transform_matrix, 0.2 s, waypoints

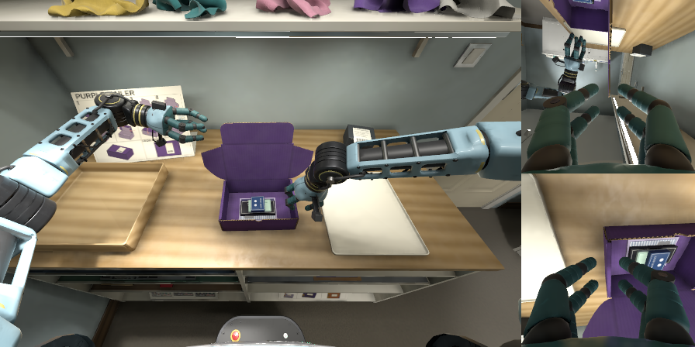R 445 -119 124, 21 10 -97, -2 99 10, 30, tips 19 -23 131, 19 23 131, -19 23 131, -19 -23 131. L 585 173 292, 0 -97 -26, 99 3 -10, 25, tips 19 21 131, 19 -21 131, -19 -21 131, -19 21 131. Base. Head 0 49. Camera 132 1 611, 66 0 -75, 0 -100 0
right matrix: -0.978 -0.023 0.208 0.445 -0.002 0.995 0.104 -0.119 -0.209 0.101 -0.973 0.124; gripper: 0.030; thumb: 0.019 -0.023 0.131; index: 0.019 0.023 0.131; middle: -0.019 0.023 0.131; ring: -0.019 -0.023 0.131
left matrix: -0.104 0.995 0.002 0.585 0.256 0.028 -0.966 0.173 -0.961 -0.100 -0.258 0.292; gripper: 0.025; thumb: 0.019 0.021 0.131; index: 0.019 -0.021 0.131; middle: -0.019 -0.021 0.131; ring: -0.019 0.021 0.131
base: 0.000 0.000 0.000
head: 0.000 0.849

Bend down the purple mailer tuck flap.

right matrix: -0.978 -0.042 0.204 0.450 -0.020 0.994 0.110 -0.119 -0.207 0.103 -0.973 0.109; gripper: 0.015; thumb: 0.019 -0.016 0.129; index: 0.019 0.011 0.128; middle: -0.019 0.011 0.128; ring: -0.019 -0.012 0.128
left matrix: -0.104 0.995 0.004 0.585 0.268 0.032 -0.963 0.158 -0.958 -0.099 -0.270 0.287; gripper: 0.006; thumb: 0.019 0.011 0.128; index: 0.019 -0.007 0.127; middle: -0.019 -0.007 0.127; ring: -0.019 0.008 0.127
base: 0.000 0.000 -0.001
head: -0.002 0.847
